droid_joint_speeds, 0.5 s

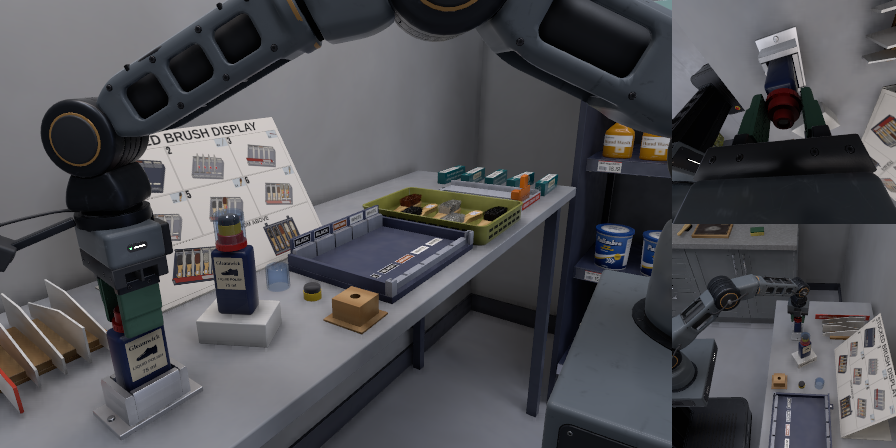R joints -30 54 62 0 64 130, 571 299 115, 0 0 -100, 99 -17 0, 40. Torso joints 522. Base. Camera 127 526 346, 57 -76 -30, -81 -59 -4

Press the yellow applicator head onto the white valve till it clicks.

[0.00, 0.00, 0.00, 0.00, 0.00, 0.00, 0.44, 0.000, 0.000, 0.000, 0.000]
